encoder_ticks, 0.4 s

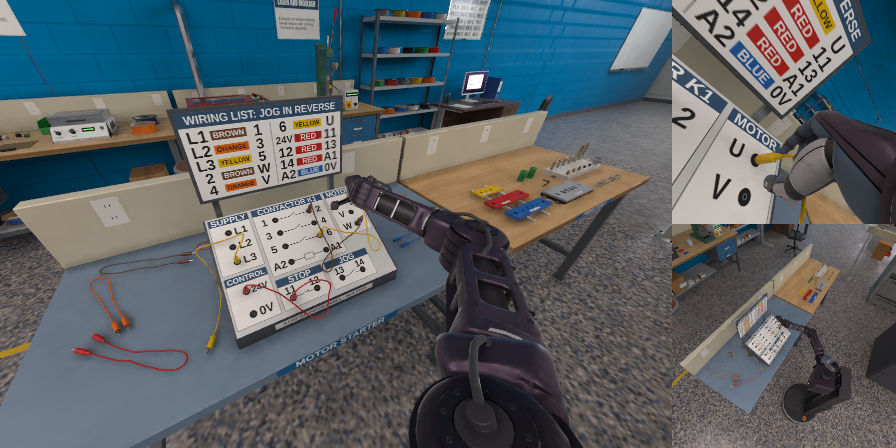R joints 63 70 -63 72 23 -41 60, 594 -578 221, 38 -37 -85, 72 -46 52, 16, tips 13 20 105, 13 60 106, 6 37 62, -8 34 55, -18 33 49. Torso joints 720. Base. Head -43 35. Camera 114 -64 608, 60 -56 -58, -69 -73 0
2763,2848,1336,2862,2306,1581,2733,16,13,20,105,13,60,106,6,37,62,-8,34,55,-18,33,49,720,0,0,2048,1556,2447

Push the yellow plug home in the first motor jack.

2748,2827,1337,2820,2296,1619,2741,15,13,20,105,13,58,106,6,37,63,-8,34,55,-18,33,50,720,0,0,2048,1558,2448
